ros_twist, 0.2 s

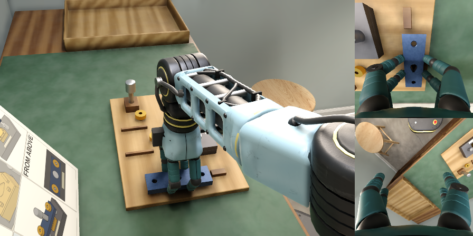R 500 -146 1115, 0 0 -100, 0 100 0, 112, tips 19 -66 131, 19 66 131, -19 66 131, -19 -66 131. L 367 344 837, 0 0 -100, -65 76 0, 34, tips 19 25 130, 19 -25 131, -19 -25 131, -19 25 130. Camera 179 743 1334, 34 -70 -63, -88 -47 4

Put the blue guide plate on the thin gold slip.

right_twist: {linear: {x: 0.000, y: 0.002, z: 0.000}, angular: {x: 0.00, y: 0.00, z: 0.00}}
right_gripper: {position: 0.112}
right_thumb: {thumb_x: 0.000, thumb_y: 0.000, thumb_z: 0.000}
right_index: {index_x: 0.000, index_y: 0.000, index_z: 0.000}
right_middle: {middle_x: 0.000, middle_y: 0.000, middle_z: 0.000}
right_ring: {ring_x: 0.000, ring_y: 0.000, ring_z: 0.000}
left_twist: {linear: {x: 0.024, y: -0.078, z: 0.105}, angular: {x: -0.01, y: 0.00, z: -1.09}}
left_gripper: {position: 0.019}
left_thumb: {thumb_x: 0.000, thumb_y: 0.000, thumb_z: 0.000}
left_index: {index_x: 0.000, index_y: 0.000, index_z: 0.000}
left_middle: {middle_x: 0.000, middle_y: 0.000, middle_z: 0.000}
left_ring: {ring_x: 0.000, ring_y: 0.000, ring_z: 0.000}
